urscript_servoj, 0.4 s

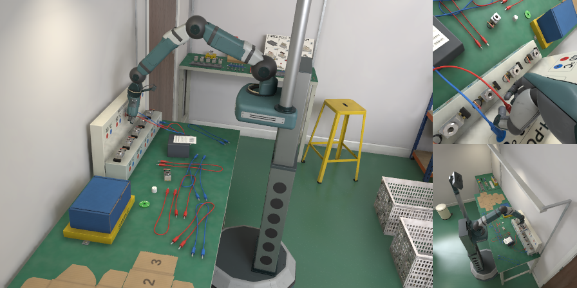R joints -6 58 81 30 -97, 663 27 985, 29 -57 -77, -6 79 -61, 8, tips 18 30 107, 18 64 108, 6 44 73. Torso joints 830. Base. Camera -49 1718 1824, 15 -87 -47, -97 -21 8
servoj([-0.1028, 1.0166, 1.4129, 0.5161, -1.6875])
rq_move(233)
set_thumb([0.018, 0.030, 0.107])
set_index([0.018, 0.064, 0.108])
set_middle([0.006, 0.044, 0.073])
set_torso([0.830])
set_base([0.000, 0.000, 0.0000])

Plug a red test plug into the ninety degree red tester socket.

servoj([-0.1029, 1.0185, 1.4100, 0.5168, -1.6873])
rq_move(248)
set_thumb([0.018, 0.035, 0.107])
set_index([0.019, 0.059, 0.108])
set_middle([0.006, 0.043, 0.074])
